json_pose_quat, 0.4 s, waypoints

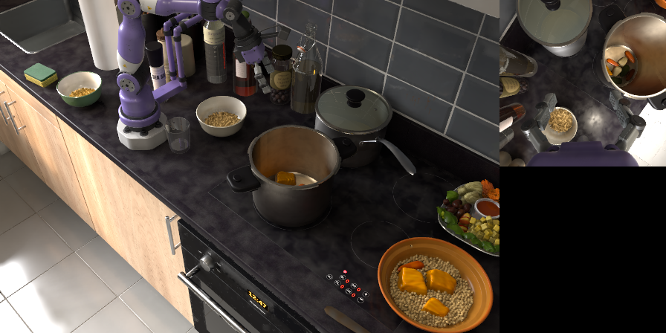R 334 191 258, 38 23 -90, 60 -80 5, 82. Camera 1063 -630 1048, -50 51 -71, 72 70 -1
{"arm": {"position": [0.334, 0.191, 0.258], "rotation": [0.048, -0.922, -0.314, -0.222], "gripper": 0.082}}

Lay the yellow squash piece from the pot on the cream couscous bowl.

{"arm": {"position": [0.400, 0.171, 0.246], "rotation": [-0.040, -0.792, -0.558, -0.246]}}
